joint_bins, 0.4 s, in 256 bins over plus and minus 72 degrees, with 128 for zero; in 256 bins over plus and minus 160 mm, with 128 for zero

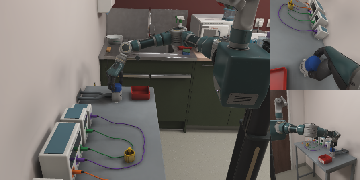R joints 90 61 -102 80 122 -53 -56, 588 -276 86, 1 0 -100, 48 88 0, 52, tips 16 13 124, 24 80 125, 6 80 126, -10 42 56, -22 42 51. Torso joints 715. Base. Camera 353 921 685, 9 -89 -45, -99 -11 2

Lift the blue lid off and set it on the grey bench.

125 100 132 82 138 69 48 98 128 128 128 128 128 128 128 128 128 128 128 128 128 128 128 128 128 128 128
